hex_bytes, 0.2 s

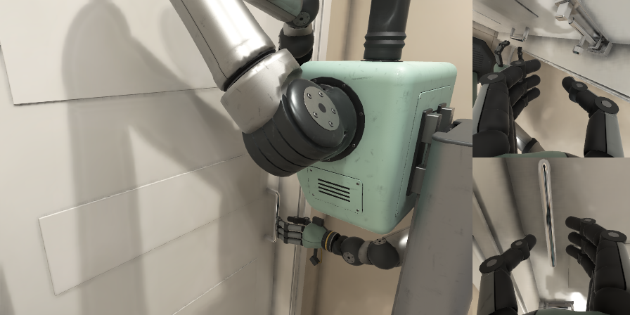R 168 517 884, -70 5 71, -71 0 -70, 44, tips 0 -30 145, 23 28 147, 0 31 146, -23 28 147. L 152 157 842, 10 82 57, 32 -57 76, 30, tips 0 25 145, 23 -23 147, 0 -23 146, -23 -23 147. Camera 1528, 0 32 95, 100 -1 0

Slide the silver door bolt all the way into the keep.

8117FA6FB800800800A898008008008008148078007ED7FE800800800800800800800800800C2A800800800800800800800800800800800800
